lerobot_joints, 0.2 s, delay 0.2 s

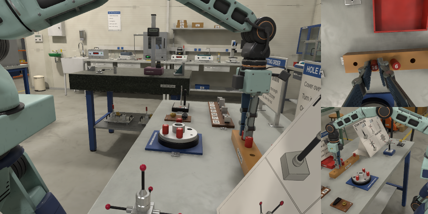R joints -19 59 -9 56 9 65 6, 668 171 63, 1 0 -100, 9 -100 0, 19. Torso joints 388. Base. Camera 440 -460 301, -4 96 -26, 100 5 2
{"j1.pos": -19.4, "j2.pos": 59.2, "j3.pos": -9.3, "j4.pos": 56.0, "j5.pos": 8.8, "j6.pos": 64.8, "j7.pos": 5.6, "grip.pos": 13, "t1.pos": 388.3, "forward.pos": 0.0, "left.pos": 0.0, "turn_left.pos": 0.0}

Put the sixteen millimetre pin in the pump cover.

{"j1.pos": -19.4, "j2.pos": 57.6, "j3.pos": -9.4, "j4.pos": 55.8, "j5.pos": 8.5, "j6.pos": 66.6, "j7.pos": 5.8, "grip.pos": 0, "t1.pos": 388.4, "forward.pos": -0.1, "left.pos": 0.0, "turn_left.pos": 0.0}
